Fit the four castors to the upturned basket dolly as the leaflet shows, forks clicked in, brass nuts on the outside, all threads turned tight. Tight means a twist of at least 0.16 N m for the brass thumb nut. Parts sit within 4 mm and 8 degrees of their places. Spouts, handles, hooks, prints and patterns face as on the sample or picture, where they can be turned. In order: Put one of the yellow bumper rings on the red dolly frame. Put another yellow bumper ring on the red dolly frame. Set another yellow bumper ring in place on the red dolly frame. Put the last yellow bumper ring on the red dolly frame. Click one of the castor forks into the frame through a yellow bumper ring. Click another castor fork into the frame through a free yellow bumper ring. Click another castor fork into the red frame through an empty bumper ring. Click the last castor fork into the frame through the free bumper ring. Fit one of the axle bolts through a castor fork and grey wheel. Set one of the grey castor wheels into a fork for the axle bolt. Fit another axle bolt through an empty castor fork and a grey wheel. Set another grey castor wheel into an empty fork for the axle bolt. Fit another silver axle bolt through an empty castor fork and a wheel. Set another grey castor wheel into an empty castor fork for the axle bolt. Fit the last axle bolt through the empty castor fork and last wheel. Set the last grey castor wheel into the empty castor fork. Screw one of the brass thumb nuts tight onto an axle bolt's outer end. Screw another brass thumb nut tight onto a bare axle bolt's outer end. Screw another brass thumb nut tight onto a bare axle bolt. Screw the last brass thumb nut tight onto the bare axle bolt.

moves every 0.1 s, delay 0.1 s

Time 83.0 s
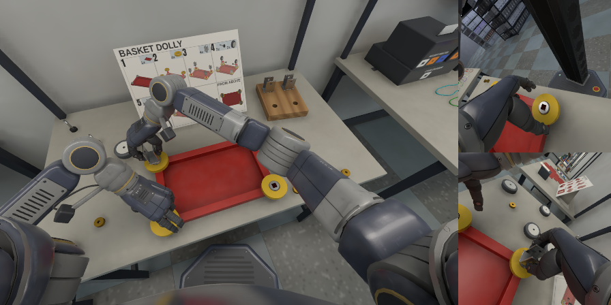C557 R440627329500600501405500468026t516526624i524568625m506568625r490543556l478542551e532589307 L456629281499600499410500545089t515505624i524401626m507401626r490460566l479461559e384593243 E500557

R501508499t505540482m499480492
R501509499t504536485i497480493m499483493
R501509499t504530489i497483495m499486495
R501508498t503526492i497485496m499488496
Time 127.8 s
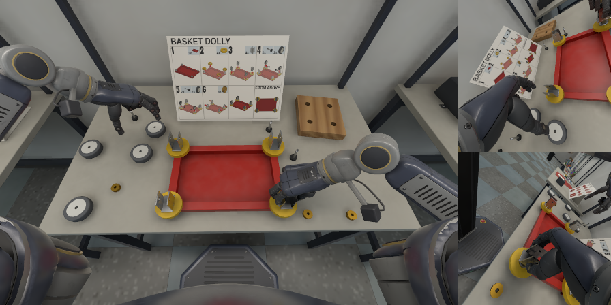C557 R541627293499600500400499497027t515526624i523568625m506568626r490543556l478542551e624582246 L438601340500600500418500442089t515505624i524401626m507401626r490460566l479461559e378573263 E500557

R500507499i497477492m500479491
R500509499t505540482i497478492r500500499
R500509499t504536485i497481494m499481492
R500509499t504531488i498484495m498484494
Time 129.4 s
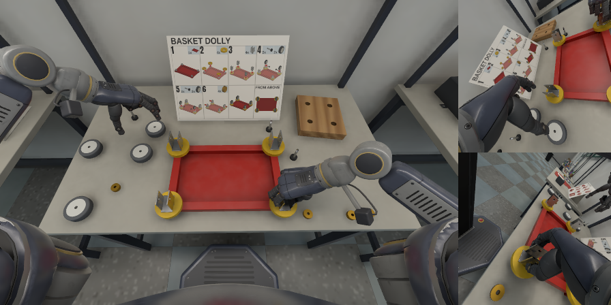C557 R541631294497600501400497498026t515525624i524566625m507566625r490543555l478542551e623586243 L438601340500600500418500442089t515505624i524401626m507401626r490460566l479461559e378573263 E500557

hold
R500500500
L500500500
R500499500t505543481i497479493m501479491
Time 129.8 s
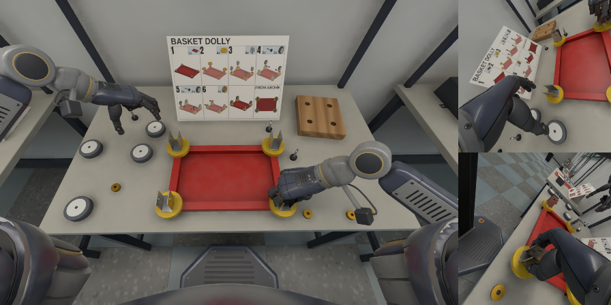C557 R541632293497600501400497498026t515525624i524566625m504566625r490543556l478542551e623586243 L438601340500600500418500442089t515505624i524401626m507401626r490460566l479461559e378573263 E500557

R501496500500500499500t504536486i498483495m502483493
R502494500500500498500t503529490i498486496m502486494
R501494500t502524492i499488496m501487495
Rt501519495i499490497m500489496
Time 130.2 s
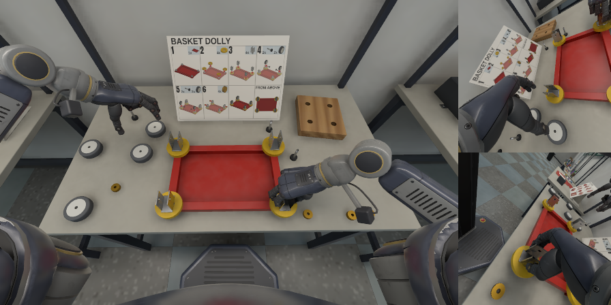C557 R541631293499600500400499498027t515525624i524567626m507567625r490543556l478542551e623585244 L438601340500600500418500442089t515505624i524401626m507401626r490460566l479461559e378573263 E500557

Rt501517496i499492498m499491497
Rt501515497m499492497
Rm499491497
Rt501517496i499490498m500490496
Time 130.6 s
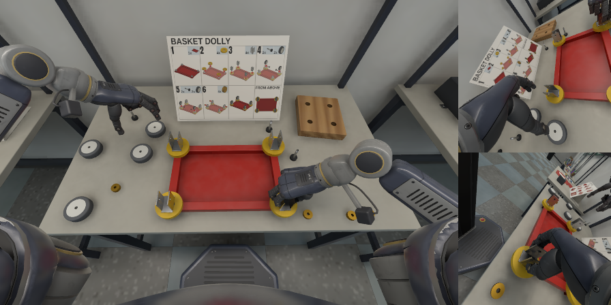C557 R541631293499600501400499498028t514525625i524568626m506568626r490543556l478542551e623585244 L438601339500600500418500442089t515505624i524401626m507401626r490460566l479461559e378573263 E500557

Rt501519495i499489497m500489495
hold
Rt501517495i498490497
Ri498491497m500490496
Rt501516496
Rt502520495i499489497m499489496
R501497499t502524493i499487496m499487494
R501499499t502525492m499486494
R501500499t502524492
R501501499t501518495i499490497m500490496
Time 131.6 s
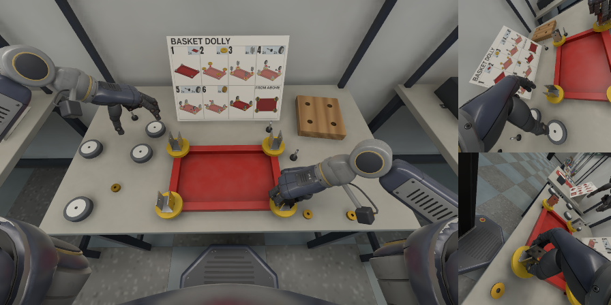C557 R541631293499600501400499498027t514525625i524567625m506568626r490543556l478542551e623585244 L438601339500600500418500442089t515505624i524401626m507401626r490460566l479461559e378573263 E500557

Rt500506499i499497499m500496499
Rt500499500i500501500m500501500
Rt500498500i500502500m500502500
Rt500497500i500503500m500503500
Rt500496500i500504500m500504500
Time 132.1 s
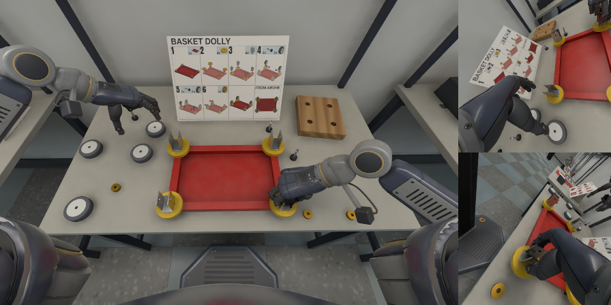C557 R542631294499600501400499498031t514523625i524569625m507569626r490543556l478542551e623585244 L438601340500600500418500442089t515505624i524401626m507401626r490460566l479461559e378573263 E500557

Rt500493500i500508500m500508500r500498504l500498504
Rt501495500i500506500m500506500l500499503
Ri500503500m500503500r500498508l501498506
Rt501500500r500499507l501500503
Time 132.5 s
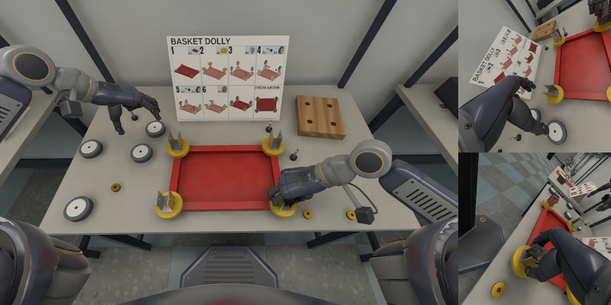C557 R542631294499600501400499498044t514517625i524576625m507576626r490541558l478540554e623585244 L438601340500600500418500442089t515505624i524401626m507401626r490460566l479461559e378573263 E500557

Rr500499504l500500503
Rr500500503l500500502
hold
hold
R500495499l501500501
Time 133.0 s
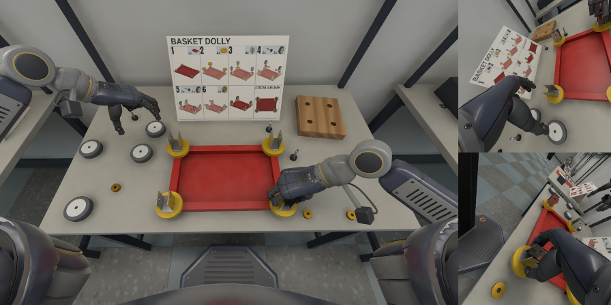C557 R542631294499600501400499498044t515517625i524576625m507577626r490540565l478540558e623585244 L438601340500600500418500442089t515505624i524401626m507401626r490460566l479461559e378573263 E500557

R500489499
R500482502
R500476507500502500500l500499501e504488513
R500474518500504500500e503486522
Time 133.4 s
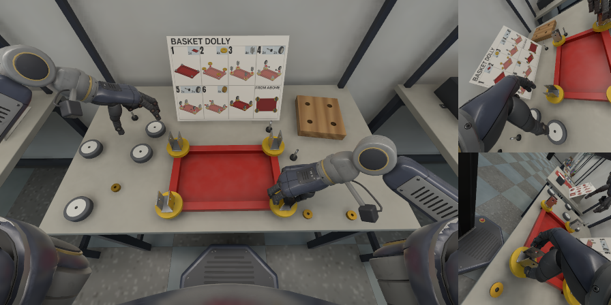C557 R542627294499600501400499498044t515517625i524576625m507577626r490540566l479540559e624584246 L438601340500600500418500442089t515505624i524401626m507401626r490460566l479461559e378573263 E500557

R500474529500506500500t500502500i500499500m500499500e501487529
R500478539500508500500t500508499i500496500m500496499r500500499l500500499e499489533
R500484546500509500500t500502500i500499500m500499500r500500499l501500500e496490535
R500489549500510500500i500499500m500499500r501500500e494492534
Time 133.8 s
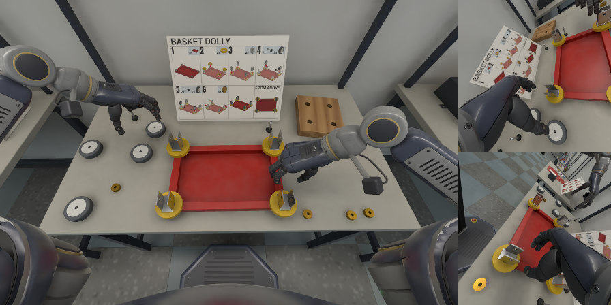C557 R541616306500600501400499507041t515519625i524575625m507575626r490540566l478539560e625578257 L438601340500600500418500442089t515505624i524401626m507401626r490460566l479461559e378573263 E500557

R500492550500510500500r500500501e492491534
R500495551501510500500e490491533
R500498552501510500500e488495531
R501501551501510500500e486496530
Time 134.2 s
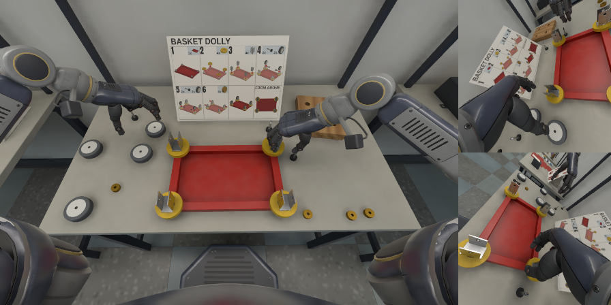C557 R541613329500600500402500521040t515520625i524574625m507575626r490540566l479539560e621574272 L438601339500600500418500442089t515505624i524401626m507401626r490460566l479461559e378573263 E500557

R501505550501510500500e485496529
R500510549501511500500
R500516547500510500500
R501521544500510500500
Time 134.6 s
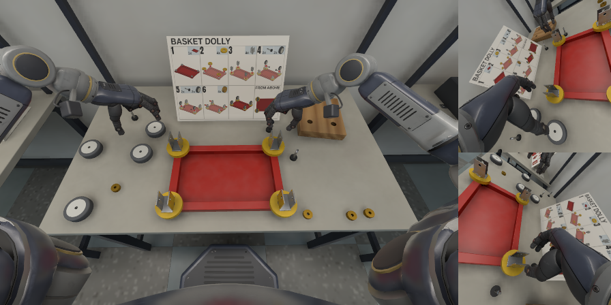C557 R541615351500600500407499536040t515520625i524574625m507575626r490540566l479539560e615573284 L438601339500600500418500442089t515505624i524401626m507401626r490460566l479461559e378573263 E500557

R501524540501509499500e481507520
R501523531501507499500e484505516
R500521521501505500500e488506510
R500516510
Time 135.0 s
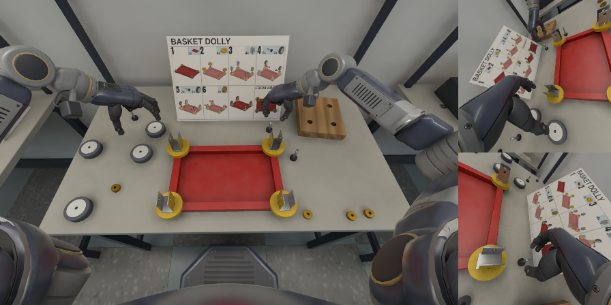C557 R541624369500600500412500548040t515520625i524574625m507575626r490540566l479539560e607575293 L438601339500600500418500442089t515505624i524401626m507401626r490460566l479461559e378573262 E500557

R500510503
R501504500
hold
hold
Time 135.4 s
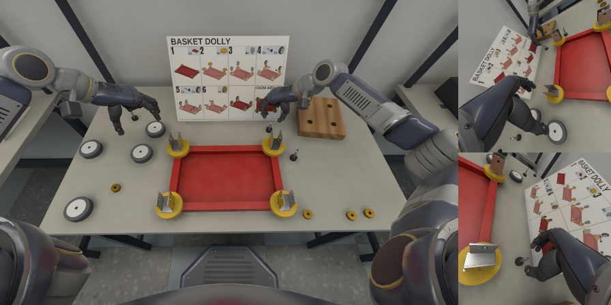C557 R541630372500600500413500550040t515520625i524574625m507575626r490540566l479539560e604578295 L438601339500600500418500442089t515505624i524401626m507401626r490460566l479461559e378573262 E500557

hold
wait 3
R500503499
R500506499
R500512498
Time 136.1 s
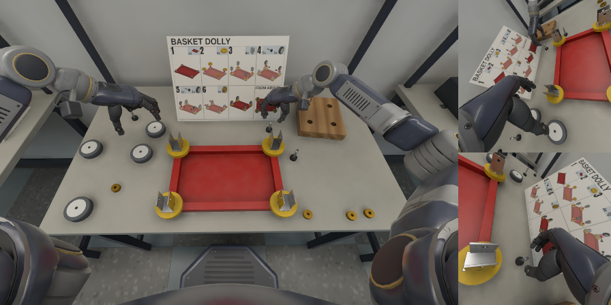C557 R541631372500600500413500550040t515520625i524574625m507575626r490540566l479539560e605578294 L438601339500600500418500442089t515505624i524401626m507401626r490460566l479461559e378573263 E500557

R500517498
R500520499
R500521499
R500520498
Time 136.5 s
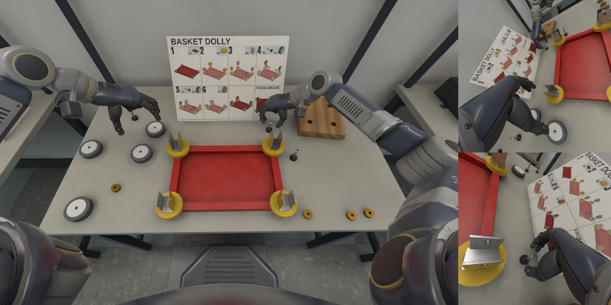C557 R541638372500600500413500550040t515520625i524574625m507575626r490540566l479539560e603582294 L438601339500600500418500442089t515505624i524401626m507401626r490460566l479461559e378573262 E500557

R500518498e496506501
R500513499
R500508499
hold
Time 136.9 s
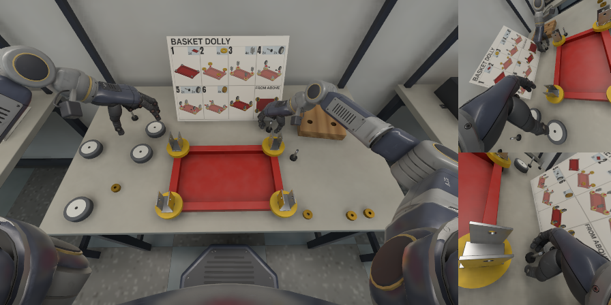C557 R541645372500600500413500550040t515520625i524574625m507575626r490540566l479539560e602585293 L438601339500600500418500442089t515505624i524401626m507401626r490460566l479461559e378573262 E500557

R501501499
Rt500505500i500495500m500495500
Rt500506500m500494500
Ri500495500
Rt500506500i500494500m500494500
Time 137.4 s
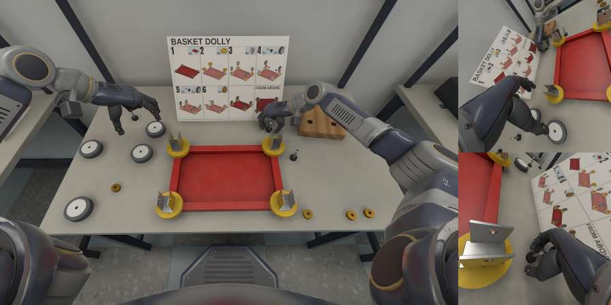C557 R541646372500600500413500550035t515521625i524571626m507571626r490540566l479539560e602586294 L438601339500600500418500442089t515505624i524401626m507401626r490460566l479461559e378573263 E500557

Rt500507500i500495500m500494500
Ri500494500m500494500
Rt500508499i500494500m500494500
Rt500508499i500494500m500494500
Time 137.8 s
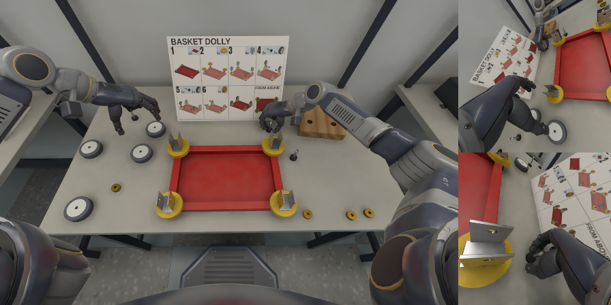C557 R541646372500600500413500550026t515524625i524565626m507565626r490540566l479539560e602585294 L438601339500600500418500442089t515505624i524401626m507401626r490460566l479461559e378573263 E500557

Rt500503499i500498500m500497500
Rt500509498i499497499m499497498r500500499l500500499
Rt501516496i499494498m499495497r500500497l500500498
Rt502522494i498492497m499493496l501500497
